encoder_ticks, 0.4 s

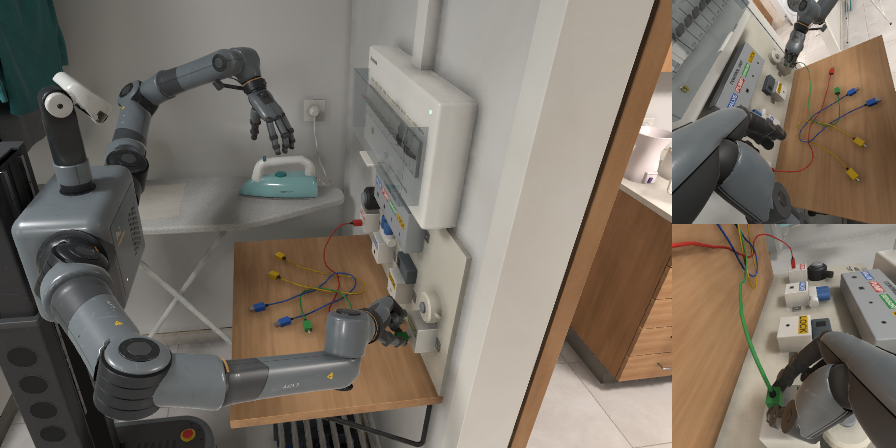R joints 61 78 -76 86 -19 22 53, 699 -243 105, 72 4 -69, 14 97 19, 5, tips 17 31 123, 25 60 125, 6 45 64, -14 43 56. L joints 71 112 -36 117 134 -77 -19, 448 298 336, 3 7 -100, -60 80 4, 96, tips 17 13 122, 29 -106 123, 6 -107 125, -18 -107 121. Torso joints 595. Base. Camera 421 -980 815, 15 85 -50, 99 -16 3
2741,2933,1183,3026,1830,2298,2653,5,17,31,123,25,60,125,6,45,64,-14,43,56,2857,3325,1641,3374,3568,1167,1830,96,17,13,122,29,-106,123,6,-107,125,-18,-107,121,595,0,0,2048

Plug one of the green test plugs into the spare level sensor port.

2745,2920,1181,3006,1831,2302,2650,0,19,55,114,23,36,114,6,45,64,-13,43,56,2856,3320,1641,3371,3564,1166,1831,96,17,13,122,29,-106,123,6,-107,125,-18,-107,121,595,0,0,2048
